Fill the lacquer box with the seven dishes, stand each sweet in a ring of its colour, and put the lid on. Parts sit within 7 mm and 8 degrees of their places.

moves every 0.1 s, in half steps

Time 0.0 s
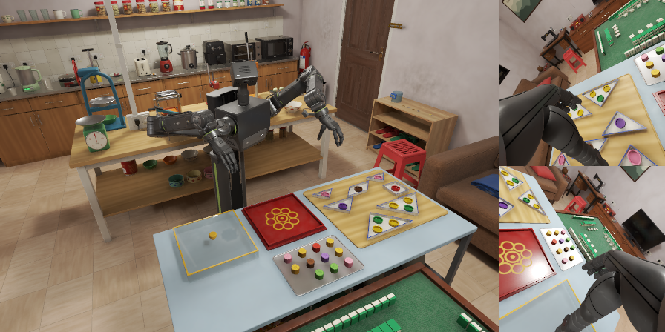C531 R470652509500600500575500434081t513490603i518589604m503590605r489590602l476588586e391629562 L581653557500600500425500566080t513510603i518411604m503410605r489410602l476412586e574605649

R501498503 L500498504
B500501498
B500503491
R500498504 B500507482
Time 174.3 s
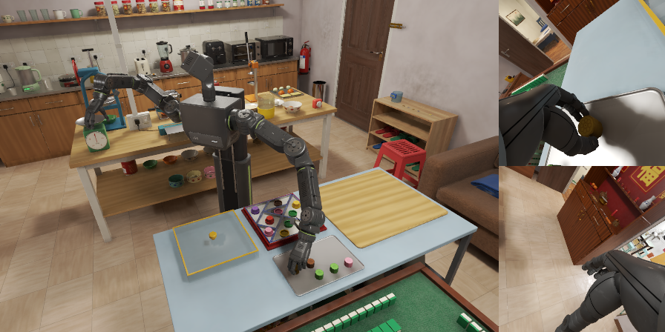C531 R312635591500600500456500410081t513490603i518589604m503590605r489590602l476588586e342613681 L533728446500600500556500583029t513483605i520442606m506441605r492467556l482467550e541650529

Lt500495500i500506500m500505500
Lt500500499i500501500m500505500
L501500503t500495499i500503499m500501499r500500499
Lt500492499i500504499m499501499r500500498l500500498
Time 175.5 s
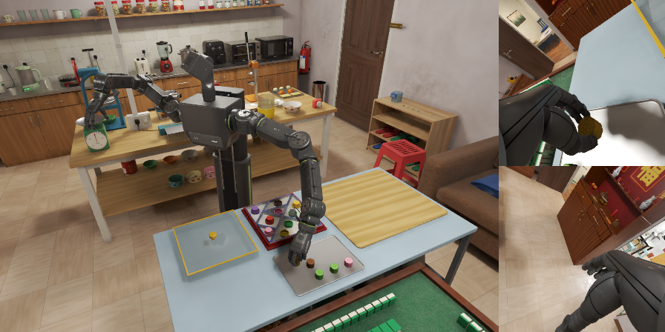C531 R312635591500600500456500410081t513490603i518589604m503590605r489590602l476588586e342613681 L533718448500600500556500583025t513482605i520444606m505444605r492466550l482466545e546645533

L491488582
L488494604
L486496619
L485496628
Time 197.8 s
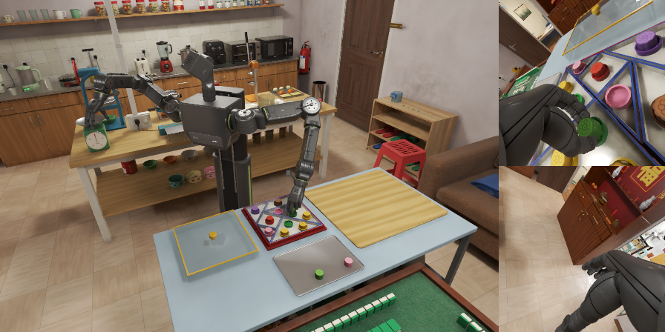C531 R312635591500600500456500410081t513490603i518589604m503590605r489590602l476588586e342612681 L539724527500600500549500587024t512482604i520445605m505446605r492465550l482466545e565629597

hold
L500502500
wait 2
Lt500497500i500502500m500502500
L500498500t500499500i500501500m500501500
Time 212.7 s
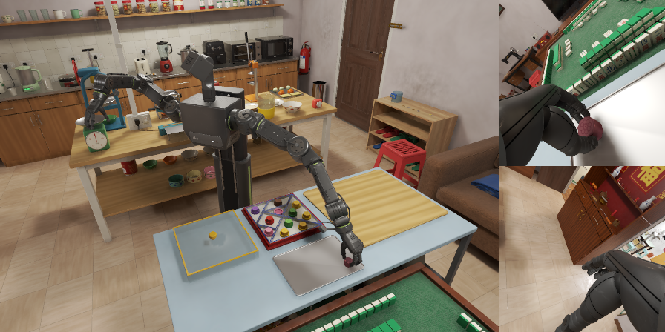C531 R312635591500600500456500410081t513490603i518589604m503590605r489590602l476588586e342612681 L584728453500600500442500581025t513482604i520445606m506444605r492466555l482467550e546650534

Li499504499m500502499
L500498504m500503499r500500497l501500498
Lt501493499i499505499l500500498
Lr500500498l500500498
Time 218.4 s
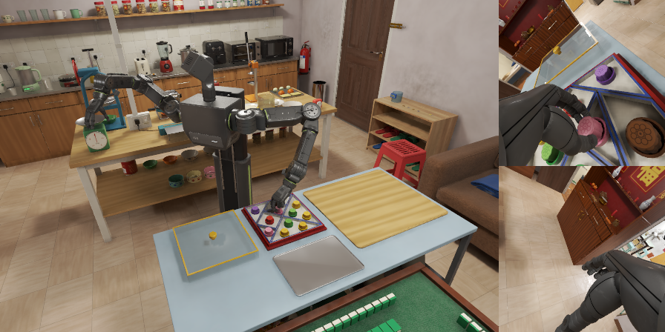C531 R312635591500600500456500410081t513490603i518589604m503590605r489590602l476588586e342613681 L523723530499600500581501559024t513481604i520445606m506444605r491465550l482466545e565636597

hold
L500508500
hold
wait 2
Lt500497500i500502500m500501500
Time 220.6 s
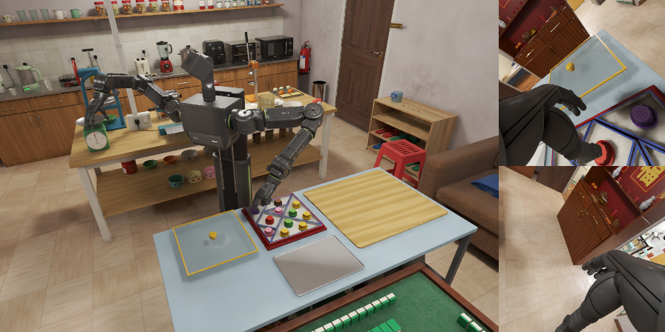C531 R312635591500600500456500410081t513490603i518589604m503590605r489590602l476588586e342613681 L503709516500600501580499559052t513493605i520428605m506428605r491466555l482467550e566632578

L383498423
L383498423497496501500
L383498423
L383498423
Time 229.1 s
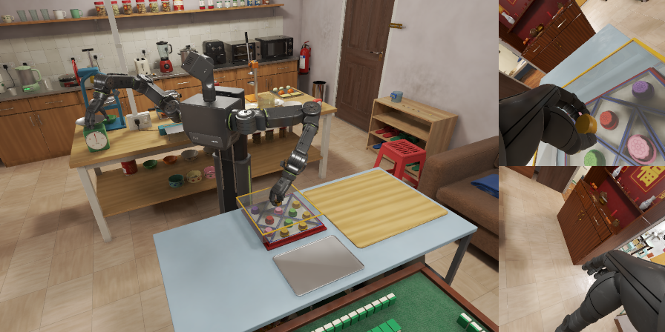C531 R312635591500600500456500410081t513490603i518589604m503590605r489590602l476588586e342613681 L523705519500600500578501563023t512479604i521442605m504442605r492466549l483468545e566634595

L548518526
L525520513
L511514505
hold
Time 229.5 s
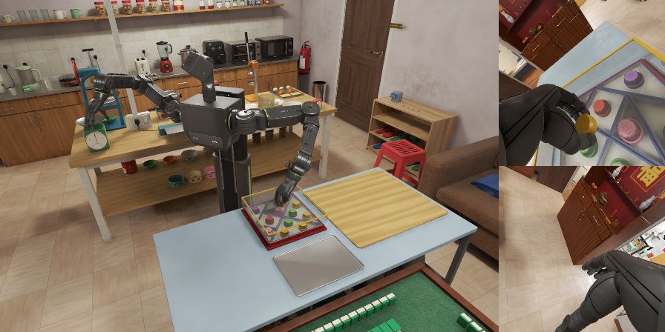C531 R312635591500600500456500410081t513490603i518589604m503590605r489590602l476588586e342613681 L527708521500600500578500563023t512479604i521442605m504442605r492466549l483468545e565636600

L502502501
hold
hold
hold
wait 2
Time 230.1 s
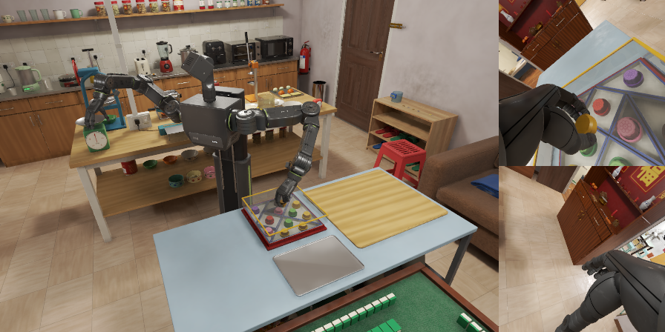C531 R312635591500600500456500410081t513490603i518589604m503590605r489590602l476588586e342613681 L528709521500600500578500563023t512479604i521442605m504442605r492466549l483468545e565636599

L497496501
hold
hold
L498496499
hold
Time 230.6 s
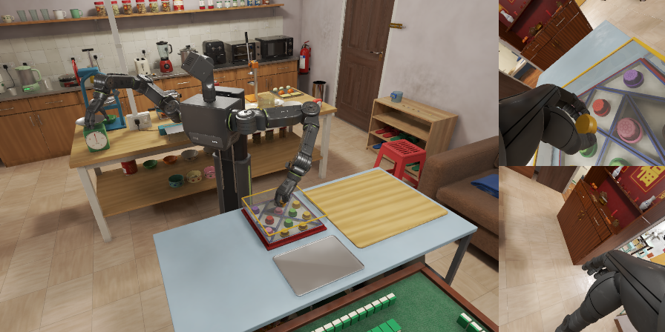C531 R312635591500600500456500410081t513490603i518589604m503590605r489590602l476588586e342613681 L527709521500600500578500563023t512479604i521442605m504442605r492466549l483468545e565636599

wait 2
L499496502
L498496503502502501500
L498498503
L498500503
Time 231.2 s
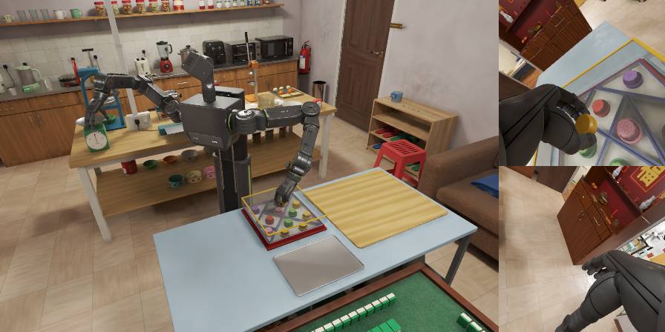C531 R312635591500600500456500410081t513490603i518589604m503590605r489590602l476588586e342613681 L527709521500600501578500562023t512479604i521442605m504442605r492466549l483468545e565636599

L498506503
L499510502
L499514502
L500518500
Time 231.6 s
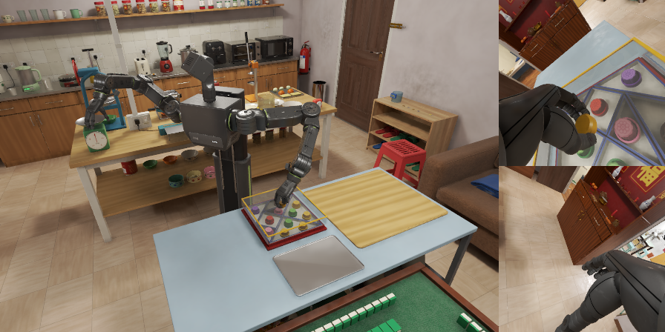C531 R312635591500600500456500410081t513490603i518589604m503590605r489590602l476588586e342613681 L527711522499600501578500562023t512479604i521442605m504442605r492466549l483468545e565636598

L499520502
L499520502
L499518502
L500516500
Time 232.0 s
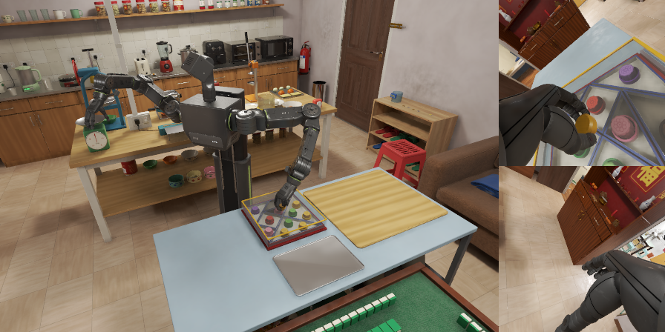C531 R312635591500600500456500410081t513490603i518589604m503590605r489590602l476588586e342613681 L527715522499600501578500562023t512479604i521442605m504442605r492466549l483468545e565637597

L500512500
L500508500
L500504500
hold
hold
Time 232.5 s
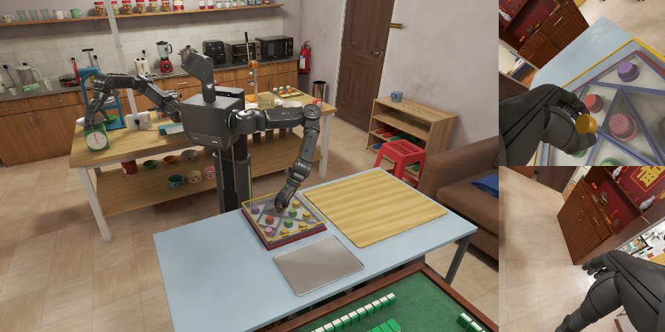C531 R312635591500600500456500410081t513490603i518589604m503590605r489590602l476588586e342613681 L527716522499600501578500562023t512479604i521442605m504442605r492466549l483468545e566638596

hold
L499500502t502477492i498512497m500512496l500500501
Lt501492498i499504499m500504499l500500501
Lt500501500i500499500m500499500l500500499
Lt500501500i500499500m500499500l500500499
L500496500t500501500i500498500m500498500
L500488500t500501500i500498500m500498500
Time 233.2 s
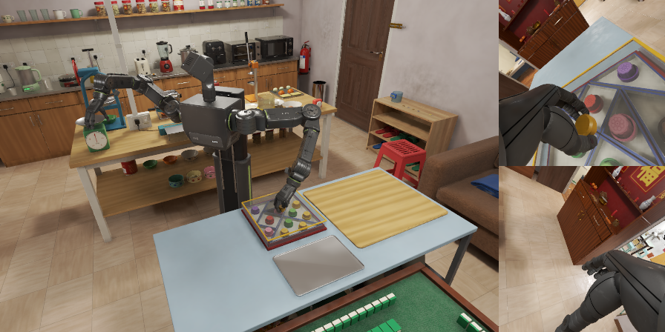C531 R312635591500600500456500410081t513490603i518589604m503590605r489590602l476588586e342613681 L527716522500600501578500562028t512481605i520440605m504440606r492466549l482468545e566638596

L500472500t500506500i500495500m500495500r500500501l501500501
L503454499t500511500i500490500m500490500
L505438496t500514500i500486500m501486500r500499504l500499503
L510430488t500513500i500487500m501487500r500500504
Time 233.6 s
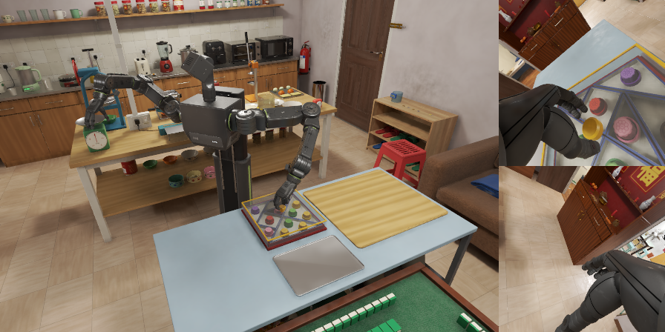C531 R312635591500600500456500410081t513490603i518589604m503590605r489590602l476588586e342613681 L527711522500600501578500562048t512491605i521430606m504430606r492465550l483468546e565636598

L521426466l500500502
L536426443i499497500l500500502
L551428419r500500502
L562432402
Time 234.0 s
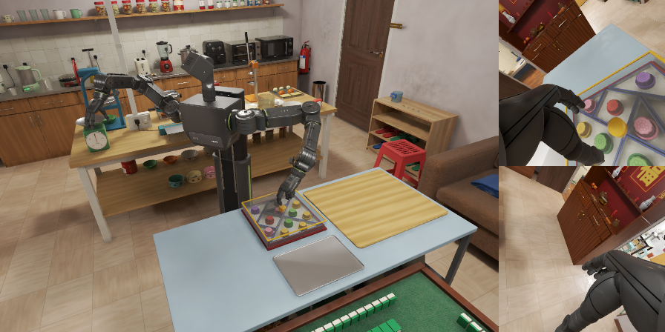C531 R312635592500600500456500410081t513490603i518589604m503590605r489590602l476588586e342613681 L532699515500600501578500562064t512499605i520422606m505422606r492466554l482468549e566635596

L570446393
L574462388r500501501l500500501
L574480388
L571490389
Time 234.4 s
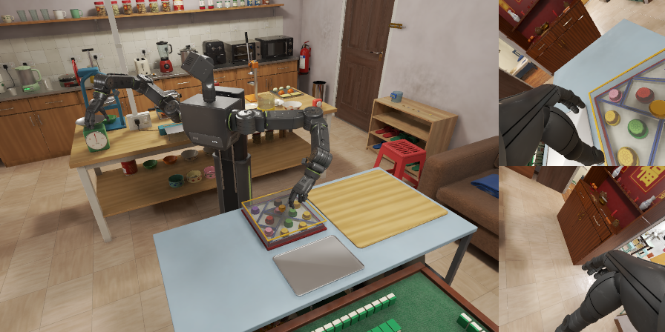C531 R312635591500600500456500410081t513490603i518589604m503590605r489590602l476588586e342613681 L543692498499600501578500562064t512500605i520422606m505422606r492466555l482468550e566636582

L565496397
L558500409
L545500434
L528500459
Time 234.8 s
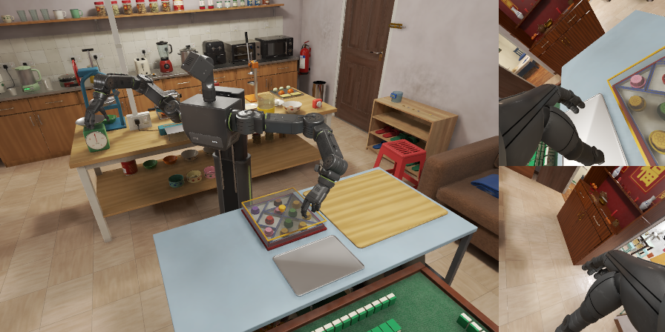C531 R312635591500600500456500410081t513490603i518589604m503590605r489590602l476588586e342613681 L553692483498600501578500562064t512500605i520422606m505422606r492467556l482468550e564638567

L516500479
hold
hold
hold
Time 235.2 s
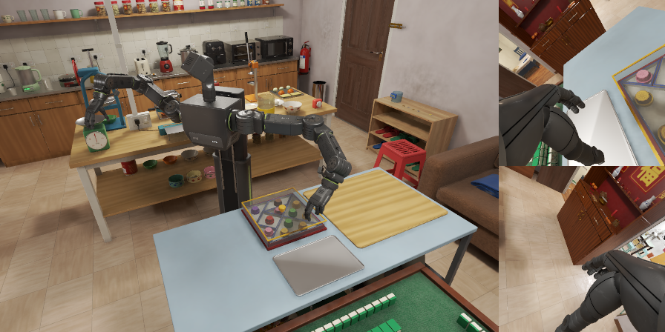C531 R312635591500600500456500410081t513490603i518589604m503590605r489590602l476588586e342613681 L555692480499600501578500562064t512500605i520422606m505422606r492467556l482468550e564638564

hold
hold
hold
hold
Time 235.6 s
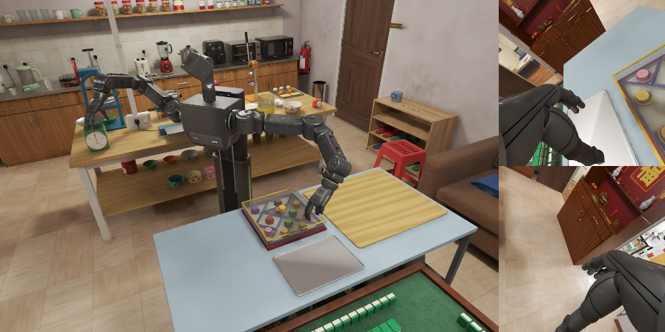C531 R312635591500600500456500410081t513490603i518589604m503590605r489590602l476588586e342613681 L555692480499600501578500562064t512500605i520422606m505422606r492467556l482468550e564638564

hold
hold
hold
hold
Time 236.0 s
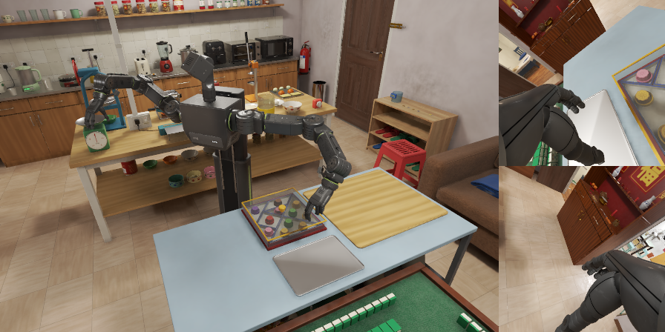C531 R312635591500600500456500410081t513490603i518589604m503590605r489590602l476588586e342613681 L555692480499600501578500562064t512500605i520422606m505422606r492467556l482468550e564638564

done
